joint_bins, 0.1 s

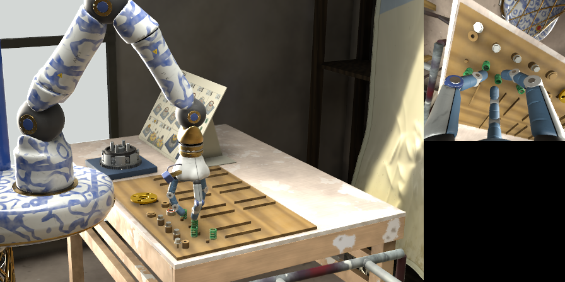R joints 32 27 21 126 -18 30 -99, 412 -85 71, 0 1 -100, -20 98 1, 29, tips 0 -22 147, 20 11 147, -20 12 146. Torso joints 531. Base. Camera 144 -1590 708, 20 94 -29, 98 -21 1

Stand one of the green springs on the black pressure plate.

129 132 126 126 126 126 127 54 128 128 128 128 128 128 128 128 128 128 128 128 128
